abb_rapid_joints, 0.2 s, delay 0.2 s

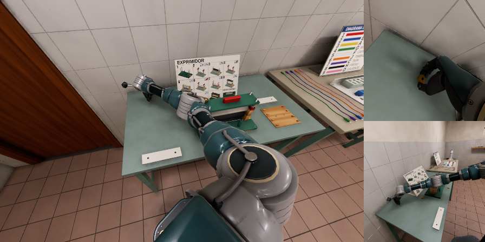R joints 62 29 -55 46 26 -67 62, 743 -335 39, 0 0 -100, 72 -69 0, 20, tips 16 27 124, 24 63 125, 7 61 126, -10 40 62, -21 40 56. Torso joints 694. Base. Head -43 52. Camera 110 -56 609, 45 -42 -79, -68 -73 0
MoveAbsJ [62.4,28.7,-55.4,46.3,26.5,-66.8,62.1], vmax, fine, tool0;
g_MoveTo 20.4;
Set_thumb [15.8,26.8,124.4];
Set_index [23.5,62.9,125.5];
Set_middle [6.6,61.5,125.7];
Set_ring [-9.7,40.3,62.5];
Set_little [-20.8,39.6,56.3];
Set_torso [694.3];
Set_base [0.0,0.0,0.0];
Set_head [-43.0,51.5];

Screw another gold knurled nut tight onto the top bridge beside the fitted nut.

MoveAbsJ [62.4,29.1,-55.2,46.9,27.0,-66.7,61.1], vmax, fine, tool0;
g_MoveTo 4.9;
Set_thumb [15.7,39.6,121.4];
Set_index [22.9,57.8,123.5];
Set_middle [5.5,53.6,122.7];
Set_ring [-9.7,40.2,58.4];
Set_little [-20.6,39.8,53.4];
